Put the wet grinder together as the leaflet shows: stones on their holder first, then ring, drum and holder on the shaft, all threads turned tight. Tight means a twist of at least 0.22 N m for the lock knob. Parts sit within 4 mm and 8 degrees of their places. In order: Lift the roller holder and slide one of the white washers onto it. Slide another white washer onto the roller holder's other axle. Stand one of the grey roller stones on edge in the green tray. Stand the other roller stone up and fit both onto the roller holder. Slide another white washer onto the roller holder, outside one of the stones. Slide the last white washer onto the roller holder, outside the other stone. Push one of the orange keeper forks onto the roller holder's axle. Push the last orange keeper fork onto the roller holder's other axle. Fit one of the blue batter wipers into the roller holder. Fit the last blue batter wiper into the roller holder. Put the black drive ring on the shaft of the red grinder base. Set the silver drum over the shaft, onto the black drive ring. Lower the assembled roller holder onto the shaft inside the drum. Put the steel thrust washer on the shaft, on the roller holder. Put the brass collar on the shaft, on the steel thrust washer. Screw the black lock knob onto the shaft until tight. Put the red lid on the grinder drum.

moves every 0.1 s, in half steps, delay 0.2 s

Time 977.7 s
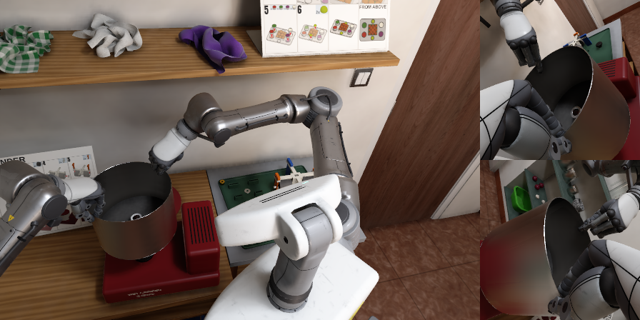C542 R458675429467591527438500422000t518546633i518557636m507549568r489546560e574633457 L422674384493600505437500422000t518454633i518442635m507451568r489453561e388656285

R503508497t505537478 L505506495t503462477
R505512495t505537478 L505512495t503462477
R505514495t505537478 L503514497t503462477
R505514495t505537478 L503514497t503462477
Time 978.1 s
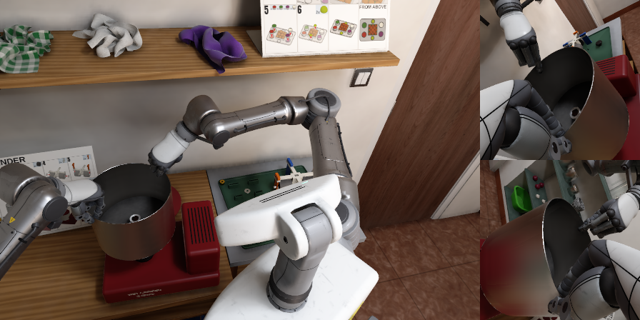C542 R458678429467591526438500422000t518545633i518557636m507549568r489546560e573635458 L422678385493600505437500422000t518454633i518442635m507451568r489453561e388658284

R505514495t505537478e493512502 L503512497t503462477
R505512495t505537478e498506501 L503510495t503462477
R505508495t505537478e496506501 L503506495t503462477
R505502495t505537478i511454469e496506501 L503502497t503462477
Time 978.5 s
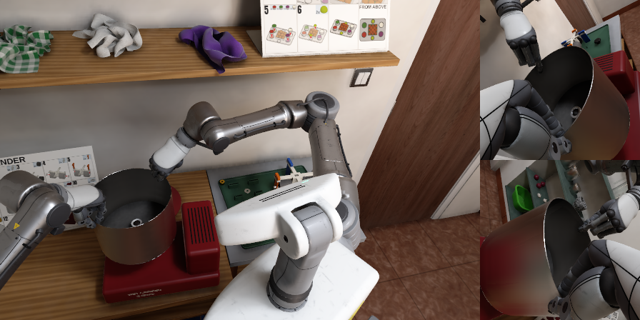C542 R458684429467591526438500422000t518546633i518557636m507549568r489546560e574637458 L421683385493600505437500422000t518454633i518442635m507451568r489453561e388660283

R503496497t505537478e496502501 L503496497t503462477
Rt505537478e496500501 Lt503462477
Rt505537478 Lt503462477
R505490495t505537478 Lt503462477
